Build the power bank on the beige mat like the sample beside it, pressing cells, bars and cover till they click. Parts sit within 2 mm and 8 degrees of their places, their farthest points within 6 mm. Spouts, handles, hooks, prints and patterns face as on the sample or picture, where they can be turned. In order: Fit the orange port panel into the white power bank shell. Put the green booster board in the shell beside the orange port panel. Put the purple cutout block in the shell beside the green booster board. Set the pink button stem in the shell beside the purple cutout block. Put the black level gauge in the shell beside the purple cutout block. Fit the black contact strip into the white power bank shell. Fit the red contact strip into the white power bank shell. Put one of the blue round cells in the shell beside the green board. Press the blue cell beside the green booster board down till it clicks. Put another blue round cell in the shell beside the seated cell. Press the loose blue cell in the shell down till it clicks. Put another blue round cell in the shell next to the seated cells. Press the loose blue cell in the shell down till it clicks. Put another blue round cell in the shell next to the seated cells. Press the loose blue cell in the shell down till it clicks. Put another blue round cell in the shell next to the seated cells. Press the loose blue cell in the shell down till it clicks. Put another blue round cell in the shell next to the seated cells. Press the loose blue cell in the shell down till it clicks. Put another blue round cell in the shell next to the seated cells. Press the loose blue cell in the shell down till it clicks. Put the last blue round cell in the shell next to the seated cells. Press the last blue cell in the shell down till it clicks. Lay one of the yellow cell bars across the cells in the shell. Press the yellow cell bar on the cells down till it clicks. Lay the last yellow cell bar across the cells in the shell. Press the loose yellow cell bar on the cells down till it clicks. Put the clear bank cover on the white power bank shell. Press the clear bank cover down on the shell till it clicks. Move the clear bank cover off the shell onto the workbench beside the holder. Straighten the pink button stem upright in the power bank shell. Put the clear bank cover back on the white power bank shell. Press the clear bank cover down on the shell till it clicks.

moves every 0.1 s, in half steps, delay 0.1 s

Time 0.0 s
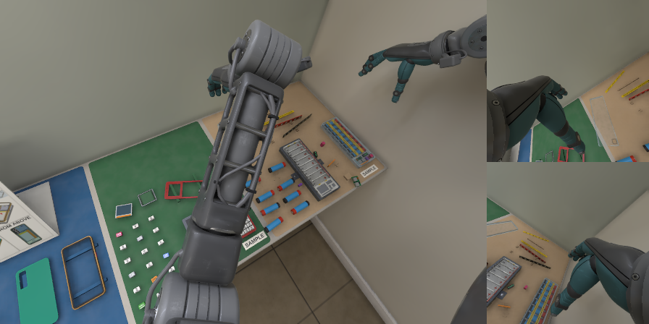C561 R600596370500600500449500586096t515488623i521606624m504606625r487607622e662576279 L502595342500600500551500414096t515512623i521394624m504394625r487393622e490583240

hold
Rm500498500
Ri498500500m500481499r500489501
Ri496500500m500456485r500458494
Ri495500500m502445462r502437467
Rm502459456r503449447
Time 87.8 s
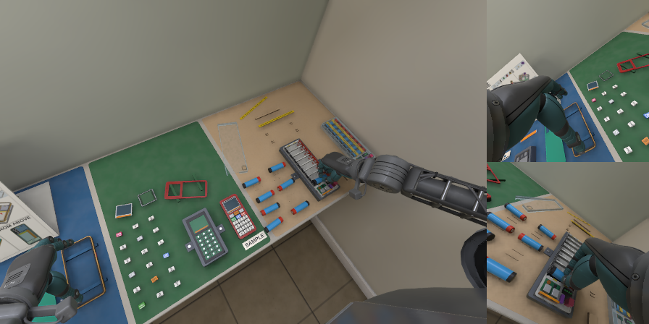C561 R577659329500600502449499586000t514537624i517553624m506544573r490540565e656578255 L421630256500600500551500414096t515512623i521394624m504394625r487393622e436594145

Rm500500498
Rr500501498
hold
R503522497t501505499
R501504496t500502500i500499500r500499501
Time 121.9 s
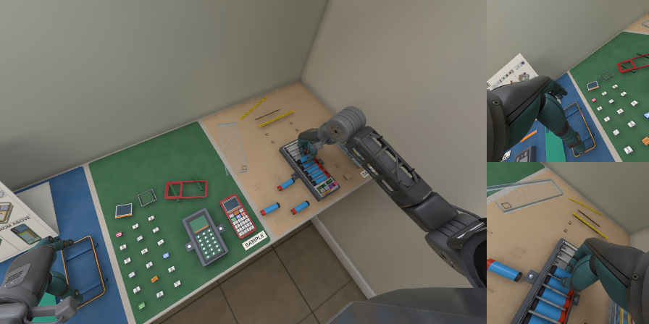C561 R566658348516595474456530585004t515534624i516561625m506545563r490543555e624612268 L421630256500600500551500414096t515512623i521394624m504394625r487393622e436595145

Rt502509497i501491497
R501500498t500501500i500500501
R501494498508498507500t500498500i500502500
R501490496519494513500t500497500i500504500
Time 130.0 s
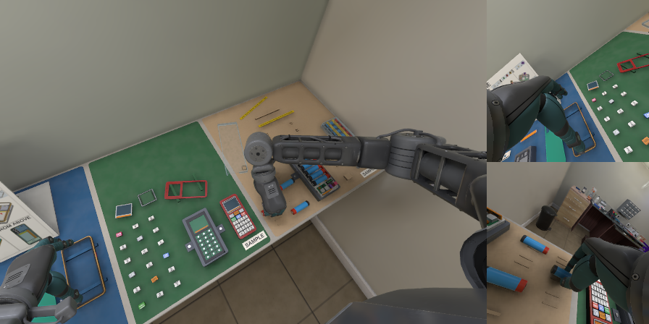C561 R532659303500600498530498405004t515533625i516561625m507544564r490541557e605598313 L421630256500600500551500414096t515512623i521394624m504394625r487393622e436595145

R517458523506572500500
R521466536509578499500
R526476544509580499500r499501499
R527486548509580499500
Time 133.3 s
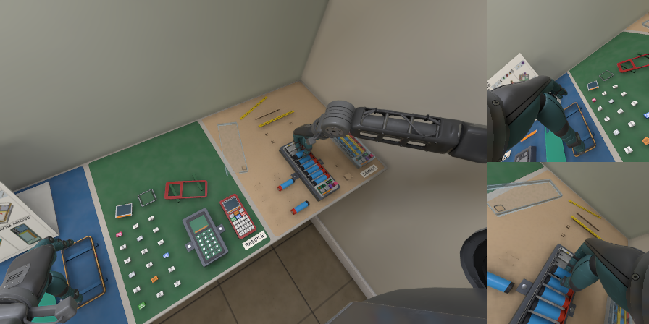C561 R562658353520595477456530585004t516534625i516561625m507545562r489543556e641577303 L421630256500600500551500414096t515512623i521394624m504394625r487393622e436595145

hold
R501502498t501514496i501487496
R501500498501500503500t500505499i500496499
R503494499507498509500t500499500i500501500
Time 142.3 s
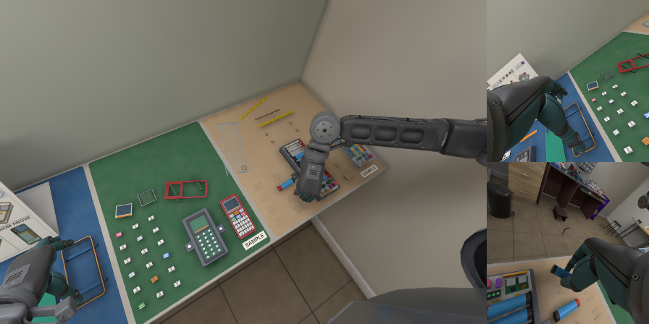C561 R557652315502600505468506405004t515534624i516561625m507545563r490543555e639574307 L421630256500600500551500414096t515512623i521394624m504394625r487393622e436594145

R501498549508574496500
R501500549508574496500
R501500549508574495500
R501500549507574494500
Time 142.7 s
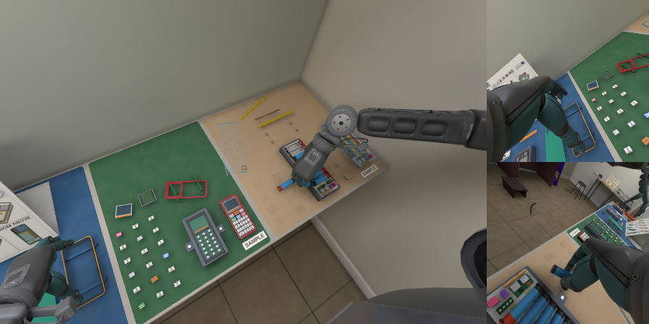C561 R558652327510599508419513442004t515534624i516561625m507545563r490543555e644566306 L421630256500600500551500414096t515512623i521394624m504394625r487393622e436594145

R501500549505574493500
R501500549505574493500
R501500549503574493500
R499500549501574492500
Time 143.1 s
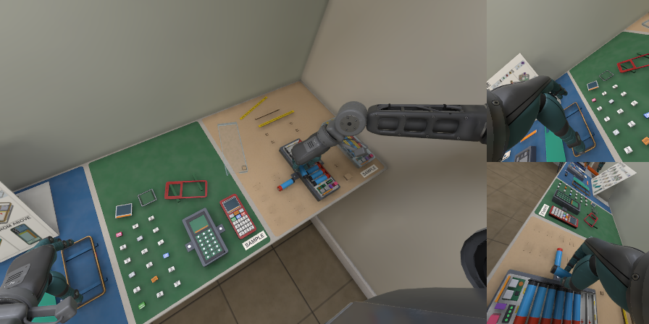C561 R558652336517598503402518487004t515534624i516561625m507545563r490543555e646562305 L421630256500600500551500414096t515512623i521394624m504394625r487393622e436594145

R500500551501574492500
R500500551501574492500e493506506
R500500551499576491500
R500500551496576492500
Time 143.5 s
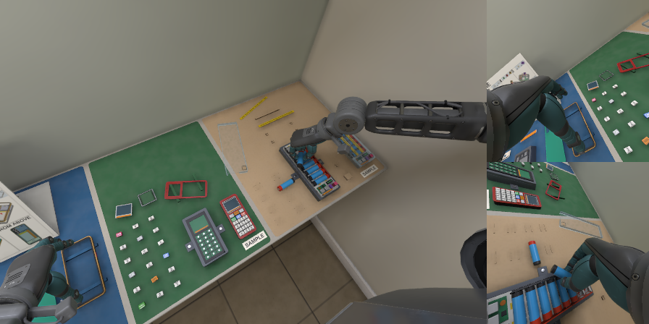C561 R559652347522597492411523539004t515534624i516561625m507545563r490543555e645564306 L421630256500600500551500414096t515512623i521394624m504394625r487393622e436595145

R503502550495574492500
R503504550495572492500
R502508541496562494500
R501516526497550497500
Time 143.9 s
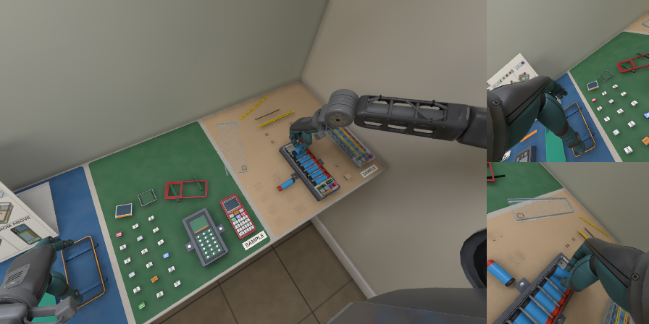C561 R559653357519596477443529577004t515534624i516562625m507545563r490543555e641572307 L421630256500600500551500414096t515512623i521394624m504394625r487393622e436595145

R502516511499532497500
hold
R500500500
Rt503517494i502484494
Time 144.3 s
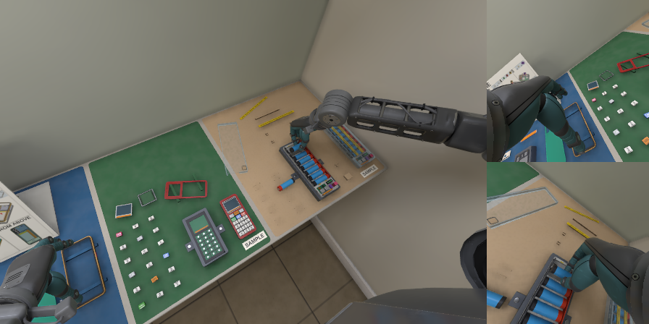C561 R559655358516595474455530584004t515534624i516562625m507545563r490543555e639575307 L421630256500600500551500414096t515512623i521394624m504394625r487393622e436595145

hold
R501504496
R504508495501500498500
R504510495
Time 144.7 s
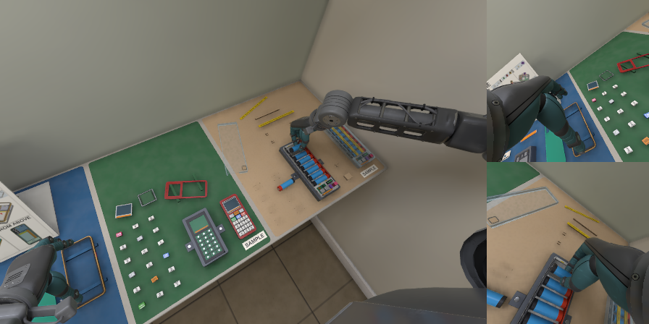C561 R560656357517595475455530584004t516534624i516561625m507545563r490543555e639575307 L421630256500600500551500414096t515512623i521394624m504394625r487393622e436595145

R501510498
R500510500
R500510500
hold
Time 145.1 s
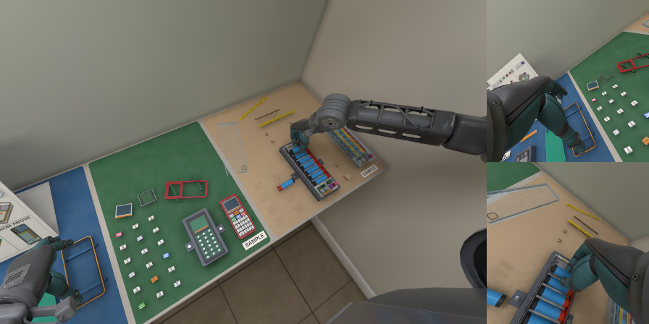C561 R560658357517595475455531584004t516534624i516561625m507545563r490543555e639576306 L421630256500600500551500414096t515512623i521394624m504394625r487393622e436595145

R500502500
hold
hold
Rt501516495i502485495
Rt501508498i501493498
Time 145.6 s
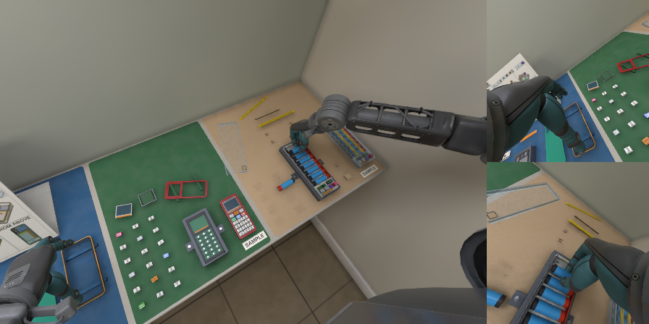C561 R560658357517595475455530584004t516534624i516561625m507545563r490543555e639576306 L421630256500600500551500414096t515512623i521394624m504394625r487393622e436595145

R500498500502500501500t500499500i500501500
R501492498511498506500t500498500i500503500
R501488498519496513500i500502500
R503484497523494517500
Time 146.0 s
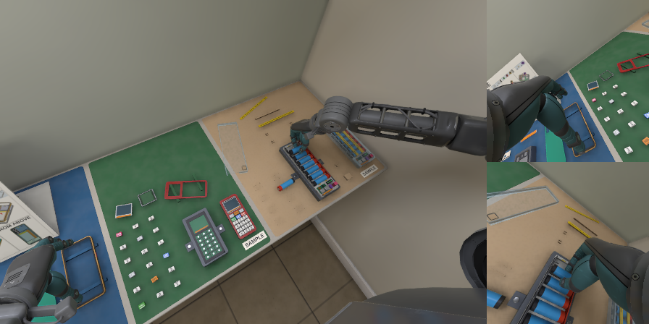C561 R560657357513597482453522585007t516532625i516564625m507545563r490543555e642573305 L421630256500600500551500414096t515512623i521394624m504394625r487393622e436595145

R501484496523494517500t500498500i500499500m500499504r500498504
R500490496513496511500t499498500i500500501r500499505
Rm500499508r500499505
Rr500499506
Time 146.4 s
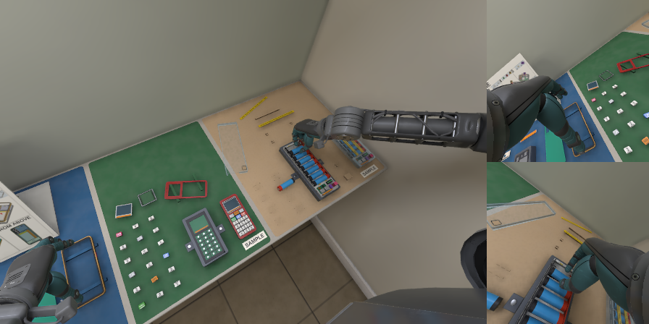C561 R559655357505600493449509586009t516530625i516564626m507543567r490542560e645567304 L421630256500600500551500414096t515512623i521394624m504394625r487393622e436595145

Rr500499505
R502500501502500501500t499506500i500494500m499500504r500499505
R503500499511500506500
R501502496515500510500t500506500i501493500m500500502
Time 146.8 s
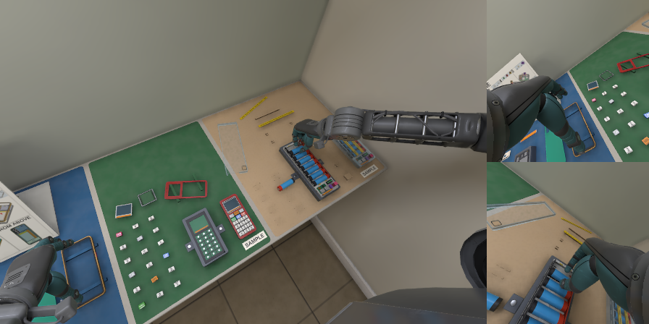C561 R560655357503600496449505586003t515534625i516560626m506543574r490540566e646566303 L421630256500600500551500414096t515512623i521394624m504394625r487393622e436595145

R501504496511500506500t501504499i501494499
R500506500t502515495i503483494m500500498r500500498
R497510501502500501500t500502500i500499500m500500501r500500499
R501520498m500500501r500500501
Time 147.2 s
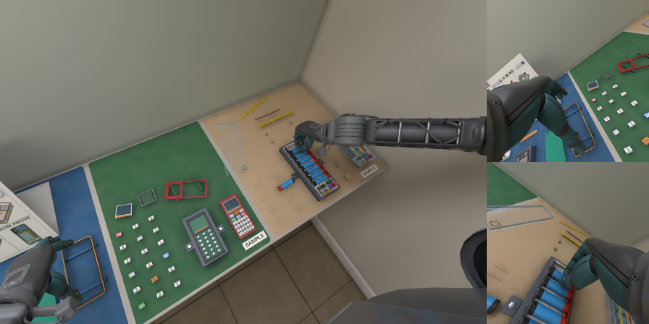C561 R559656357501600501449499586000t516540623i517552624m506543573r490540565e646566302 L421630256500600500551500414096t515512623i521394624m504394625r487393622e436595145

R501530498r500500501
R503542497i499503500
R504538495t500499500
R506530496
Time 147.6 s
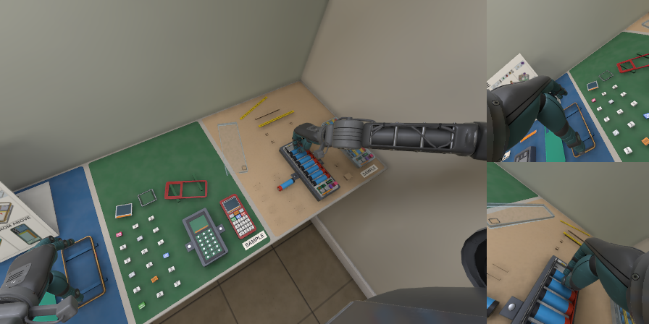C561 R559658357500600502449499586000t514537624i516556625m506543575r490540566e646569301 L421630256500600500551500414096t515512623i521394624m504394625r487393622e436594145

Rt501501500i500499500
Rt501507498i501493498m500500498r500500499
Rr500500498
R504514495t501504499i501497499m500500499r500500499
R503492497t500500501i500501500m500500501r500500501
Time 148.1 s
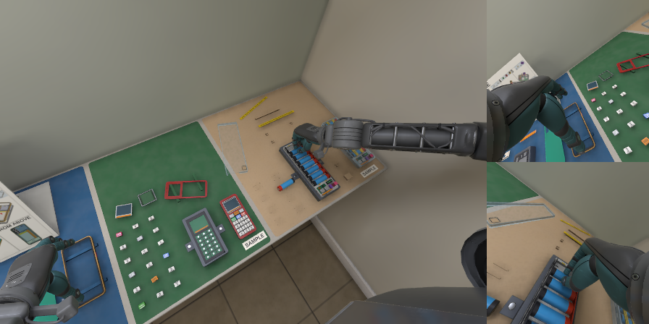C561 R559659357500600501449499586000t515537623i516555625m506543573r490540565e646569302 L421630256500600500551500414096t515512623i521394624m504394625r487393622e436595145

R500478494500486500500t500497501i500503500
R497476486499458502500t500494500i499505500
R496486482499440502500t500491500i499510500
R494494481501442503500t500492500i499509500
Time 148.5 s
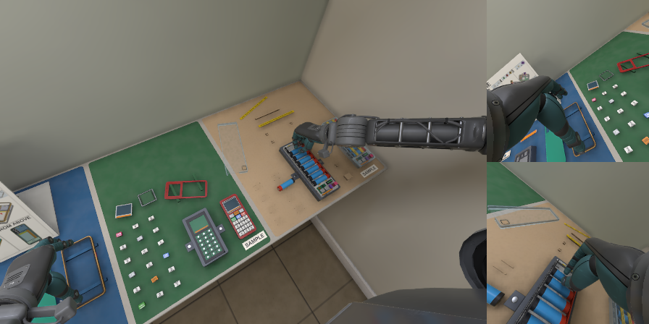C561 R559655355500600501433500574003t515534624i516559625m506543574r490540566e647561304 L421630256500600500551500414096t515512623i521394624m504394625r487393622e436595145

R492498480501448503500e497472514
R492498482500450500500e494478515
R496498488502452501500
R496502483500452500500
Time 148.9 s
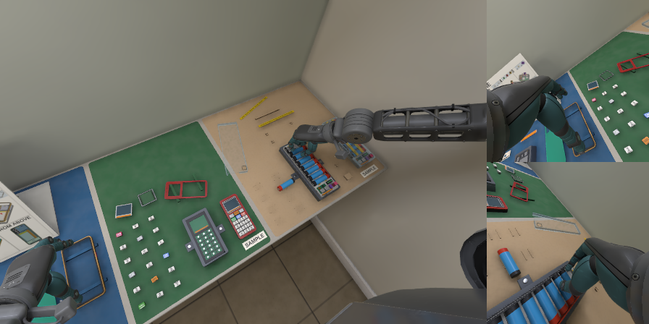C561 R557655351500600501410499543013t515527624i515567625m506543574r490540566e646557306 L421630256500600500551500414096t515512623i521394624m504394625r487393622e436594145

R494502481500452500500
R489500479499446502500
R489500477499438502500
R489500472499430502500
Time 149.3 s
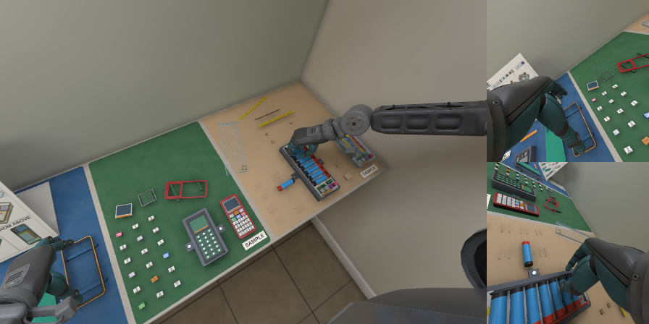C561 R556655347499600501400499506013t515527624i515567625m506543574r490540566e645560307 L421630256500600500551500414096t515512623i521394624m504394625r487393622e436594145

R488500470499424502500
R486500469499420502500
R486500469500418500500
R486500469498418499500
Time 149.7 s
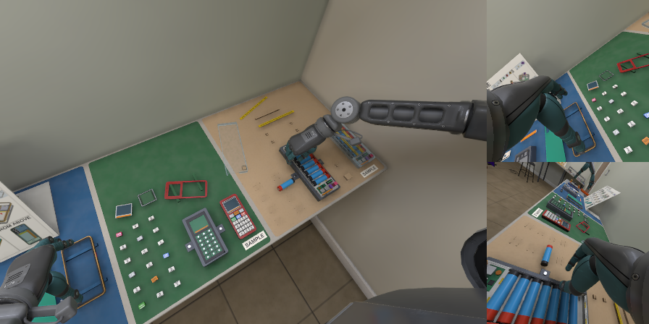C561 R553655339497600499417497445013t515527624i515567625m506543574r490540566e639569310 L421630256500600500551500414096t515512623i521394624m504394625r487393622e436594145

R488502468498418499500
R488502468498418499500
R488500468498418499500
R487500467498418499500
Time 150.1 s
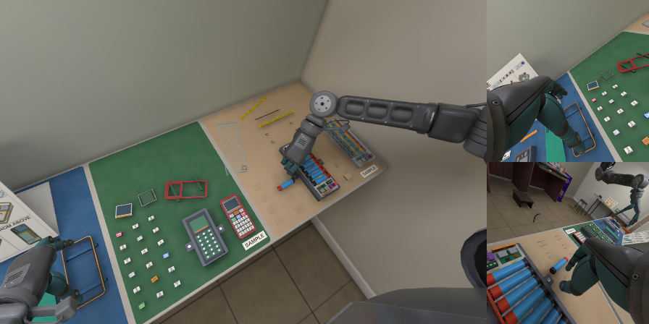C561 R550655333499600497463497407013t515527624i515567625m506543574r490540566e628578315 L421630256500600500551500414096t515512623i521394624m504394625r487393622e436594145

R487502467500418500500e443524526
R488506468500418500500e444520524
R489510472498420499500e444520519
R491516478498426499500
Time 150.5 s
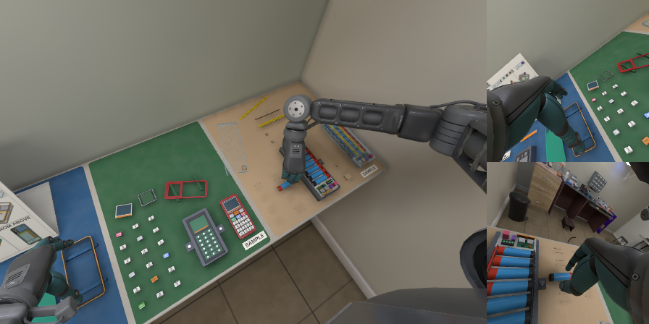C561 R548656326501600497523497403013t515527624i515567625m506543574r490540566e616583320 L421630256500600500551500414096t515512623i521394624m504394625r487393622e436595145

R495518485498440499500
R498516493500460500500
R499508497500482500500
hold
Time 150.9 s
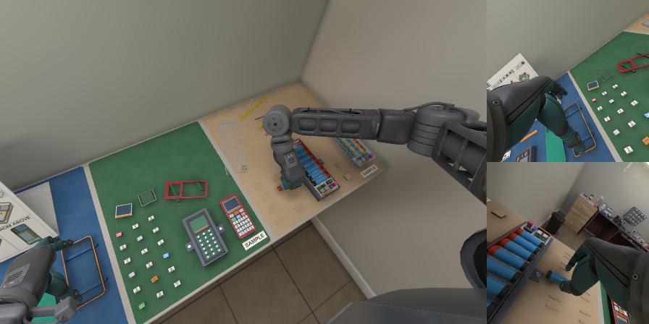C561 R547659324502600497552496414013t515527624i515567625m506543574r490540566e610586321 L421630256500600500551500414096t515512623i521394624m504394625r487393622e436594145

R500500500501500498500
hold
hold
R502512501
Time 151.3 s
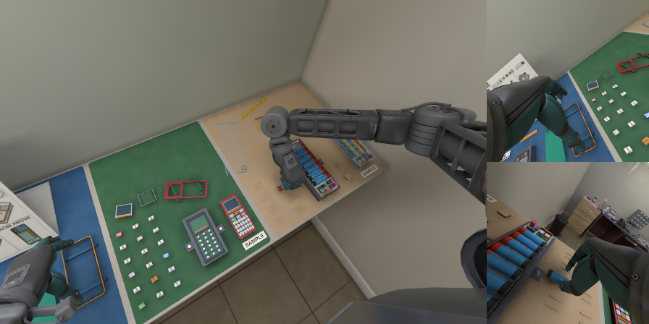C561 R547659324503600497552496415013t515527624i515567625m506543574r490540566e610586321 L421630256500600500551500414096t515512623i521394624m504394625r487393622e436594145

R503524499499500502500
R501528498
R500522500
R500512500
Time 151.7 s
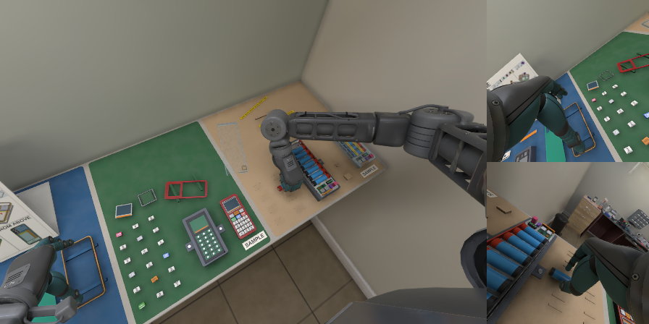C561 R547664324502600496552496415013t515527624i515567625m506543574r490540566e609587321 L421630256500600500551500414096t515512623i521394624m504394625r487393622e436594145

hold
hold
hold
Rt500505500i500496500
hold
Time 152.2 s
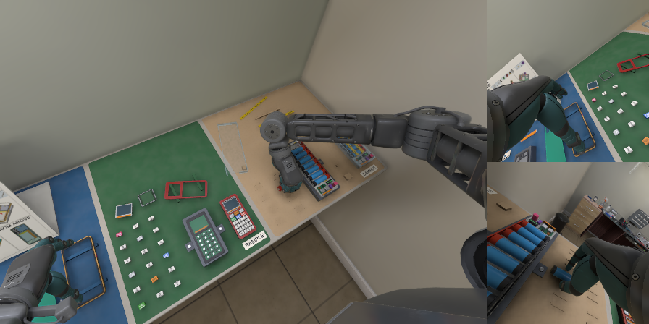C561 R547664324502600496552496415013t515527624i515567625m506543574r490540566e609587321 L421630256500600500551500414096t515512623i521394624m504394625r487393622e436594145

Ri500496500
Rt500499500i500495500
Ri500495500
Ri500495500
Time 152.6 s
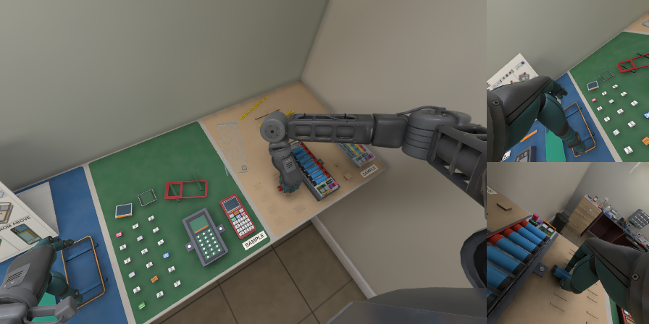C561 R547664324502600496552496415008t515529624i515561626m506543574r490540566e609587321 L421630256500600500551500414096t515512623i521394624m504394625r487393622e436594145

Rt501504499i501497499
Rt501511498i501491497m500500498r500500498
Rt502516495i503486494m500500497r500500497
Rt502517495i503485494m500500497
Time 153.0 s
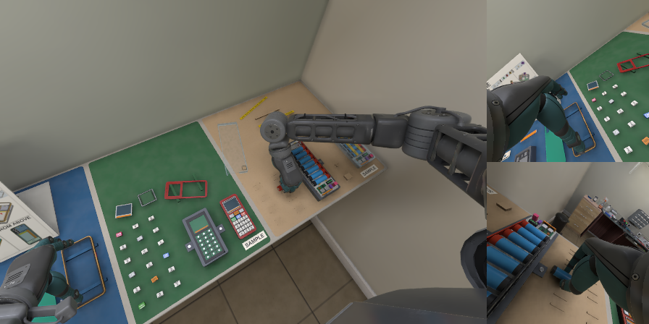C561 R547664324502600496552496415006t515531624i516559625m506544573r490540565e609587321 L421630256500600500551500414096t515512623i521394624m504394625r487393622e436594145

Ri503484494m500500497r500500497
Rt501516495m500500497r500500497
Rm500500497
Rm500500497r500500497
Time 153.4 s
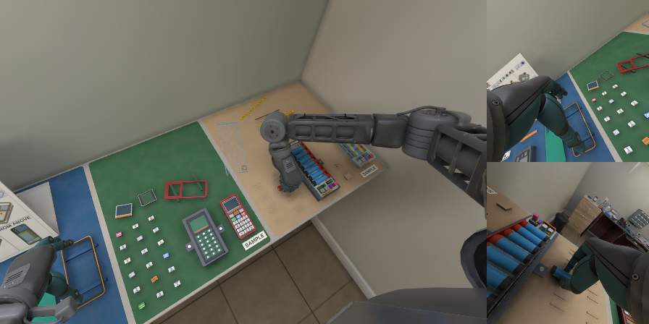C561 R547664324502600496552496415005t515531624i517559625m507544569r490540561e609587321 L421630256500600500551500414096t515512623i521394624m504394625r487393622e436594145

hold
R500498500m500500497r500501497
R500492500
R500482500500506500500t502517495m500500497r500501498
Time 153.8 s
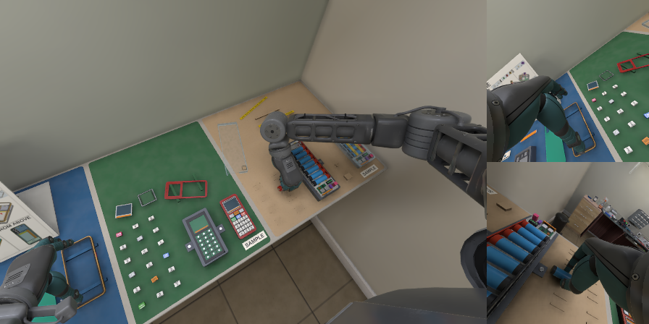C561 R547664324502600496552496415005t515532624i517559625m507544565r490541558e609587321 L421630256500600500551500414096t515512623i521394624m504394625r487393622e436594145

R501474503502528501500
R502470505506552502500
R504468512506566502500t503516495m500501499r500501499
R504468518506572500500
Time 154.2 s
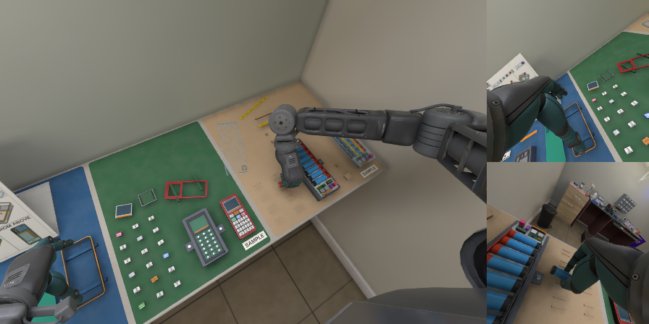C561 R547658325500600499522499402005t515532624i517559625m507544564r490542556e617584319 L421630256500600500551500414096t515512623i521394624m504394625r487393622e436594145

R505474526506576500500
R507480528506576500500
R509486533507576498500
R508490535507574498500e546464485
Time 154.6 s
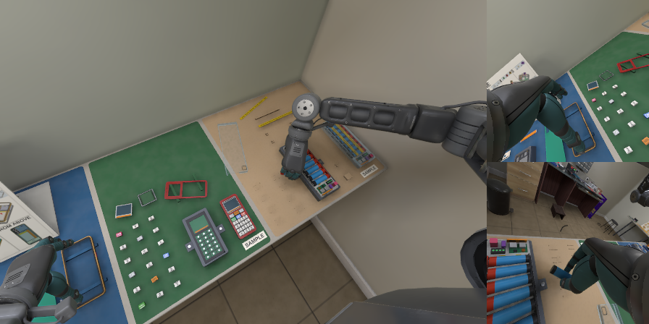C561 R549653333502600505460505408005t515532624i517559625m507545563r490542556e628578315 L421630256500600500551500414096t515512623i521394624m504394625r487393622e436594145

R508494535507574498500e544460486
R508496537506574496500
R508498537506576496500
R508498537506576496500
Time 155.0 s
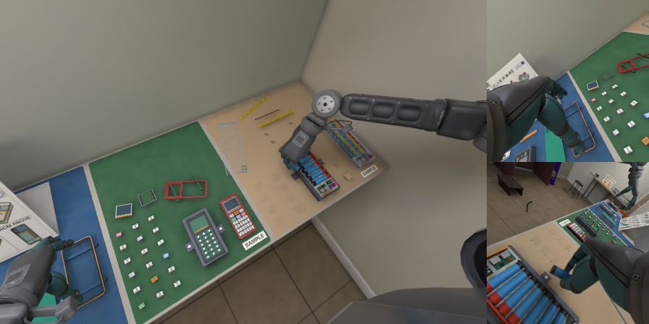C561 R551652340508599507418510444005t515532624i517559625m507545563r490542556e636570312 L421630256500600500551500414096t515512623i521394624m504394625r487393622e436595145

R508500535505574493500
R508500537503574493500
R505500538502576494500
R507500539502576494500
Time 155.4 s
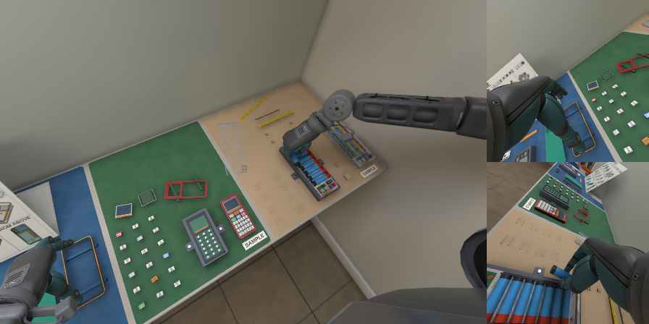C561 R553652348515599502401515496005t515532624i517559625m507545563r490542556e640566310 L421630256500600500551500414096t515512623i521394624m504394625r487393622e436595145

R508500537500574494500
R508500537498574493500
R508500537496576492500
R508500537496576492500
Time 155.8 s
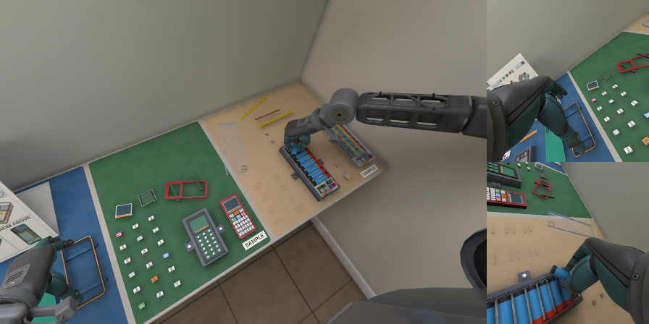C561 R555652356519598491415521548005t515532624i517559625m507545563r490542556e641565310 L421630256500600500551500414096t515512623i521394624m504394625r487393622e436595145

R508504537496574492500
R508508535498572495500
R505514526497562497500
R503516514497546497500
